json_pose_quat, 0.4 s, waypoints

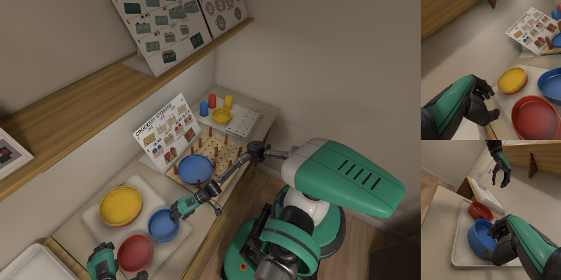R 459 285 955, 21 36 -91, 44 79 42, 31, tips 15 24 124, 21 70 125, 4 70 125, -12 71 122, -27 73 109. L 538 545 1080, 34 -15 -93, -84 39 -37, 31, tips 15 -23 124, 21 -70 125, 4 -69 126, -13 -70 122, -28 -72 110. Base. Camera 190 495 1895, 34 -56 -75, -83 -55 4
{"right": {"position": [0.459, 0.285, 0.955], "rotation": [0.059, 0.247, 0.945, 0.206], "gripper": 0.031, "thumb": [0.015, 0.024, 0.124], "index": [0.021, 0.070, 0.125], "middle": [0.004, 0.070, 0.125], "ring": [-0.012, 0.071, 0.122], "little": [-0.027, 0.073, 0.109]}, "left": {"position": [0.538, 0.545, 1.080], "rotation": [0.106, -0.528, 0.827, -0.158], "gripper": 0.031, "thumb": [0.015, -0.023, 0.124], "index": [0.021, -0.070, 0.125], "middle": [0.004, -0.069, 0.126], "ring": [-0.013, -0.070, 0.122], "little": [-0.028, -0.072, 0.110]}, "base": [0.000, 0.000, 0.000]}

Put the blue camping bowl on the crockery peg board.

{"right": {"position": [0.462, 0.285, 0.928], "gripper": 0.018, "thumb": [0.015, 0.030, 0.124], "index": [0.021, 0.061, 0.125], "middle": [0.004, 0.061, 0.125], "ring": [-0.013, 0.062, 0.122], "little": [-0.028, 0.064, 0.109]}, "left": {"position": [0.538, 0.546, 1.081], "thumb": [0.015, -0.024, 0.124], "index": [0.020, -0.071, 0.125], "middle": [0.004, -0.069, 0.125], "ring": [-0.012, -0.070, 0.122]}}
